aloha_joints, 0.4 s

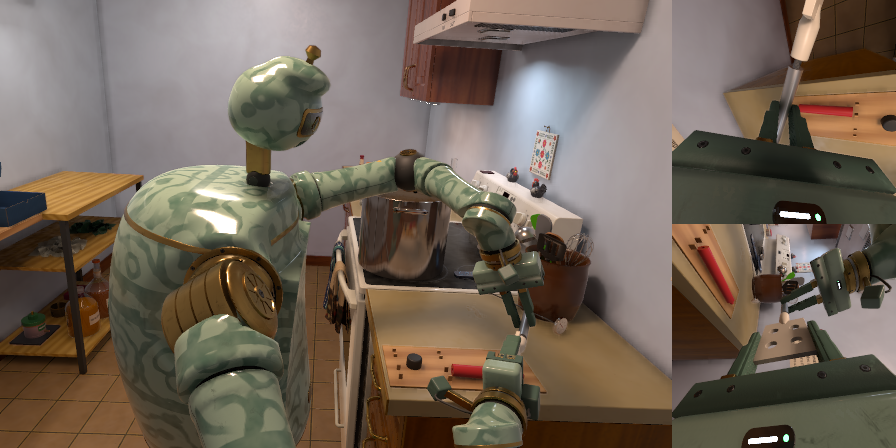R joints 40 54 -53 120 -63 11 -163, 472 -81 189, 47 88 0, -16 9 98, 63. L joints 110 22 -100 99 -127 88 -62, 536 46 199, 43 -7 -90, -81 42 -42, 15. Torso joints 372. Base. Camera 170 -693 597, 1 95 -30, 100 0 6
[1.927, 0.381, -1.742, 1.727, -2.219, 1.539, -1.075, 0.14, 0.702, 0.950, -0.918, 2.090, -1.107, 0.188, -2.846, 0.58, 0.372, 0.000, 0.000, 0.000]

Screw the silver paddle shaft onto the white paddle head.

[1.928, 0.364, -1.741, 1.727, -2.222, 1.544, -1.060, 0.00, 0.702, 0.950, -0.918, 2.090, -1.107, 0.187, -2.845, 0.48, 0.372, 0.000, 0.000, 0.000]
